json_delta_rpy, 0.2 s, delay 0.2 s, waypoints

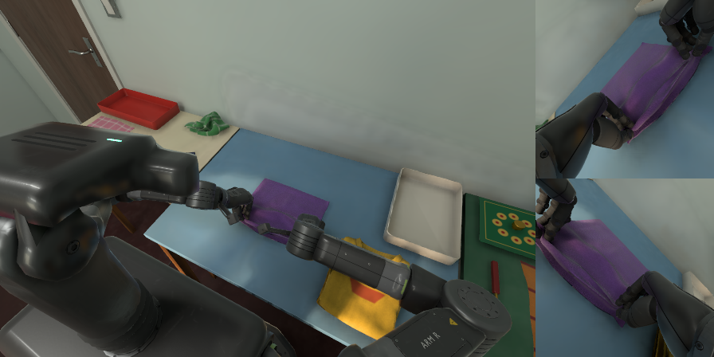R 406 -78 20, 0 1 -100, 98 19 1, 1, tips 15 35 125, 24 50 126, 4 52 126, -13 48 122, -28 50 110. L 407 125 19, 0 0 -100, -95 32 0, 0, tips 15 -35 125, 24 -49 125, 4 -50 125, -13 -48 122, -28 -50 109. Base. Camera 38 -190 725, 58 34 -74, 45 -89 -5

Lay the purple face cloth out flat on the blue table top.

{"right": {"position": {"x": -5.1, "y": 0.2, "z": -1.8}, "rotation": {"roll": -0.1, "pitch": 0.1, "yaw": 0.0}, "grip": 0.31, "thumb": {"thumb_x": 0.5, "thumb_y": -14.9, "thumb_z": -1.1}, "index": {"index_x": -1.9, "index_y": 22.6, "index_z": 1.0}, "middle": {"middle_x": 0.5, "middle_y": 17.9, "middle_z": 0.0}, "ring": {"ring_x": -1.0, "ring_y": 26.8, "ring_z": 0.4}, "little": {"little_x": -0.2, "little_y": 26.1, "little_z": 0.1}}, "left": {"position": {"x": -5.0, "y": 0.4, "z": -1.5}, "rotation": {"roll": 0.3, "pitch": 0.1, "yaw": 0.4}, "grip": 0.33, "thumb": {"thumb_x": -0.5, "thumb_y": 15.6, "thumb_z": -1.0}, "index": {"index_x": -1.4, "index_y": -24.5, "index_z": 1.0}, "middle": {"middle_x": 0.0, "middle_y": -24.5, "middle_z": 1.0}, "ring": {"ring_x": -0.6, "ring_y": -23.5, "ring_z": 1.1}, "little": {"little_x": -0.7, "little_y": -25.2, "little_z": 0.7}}, "base": {"forward": 0.2, "left": 0.3, "turn_left": 0.0}}
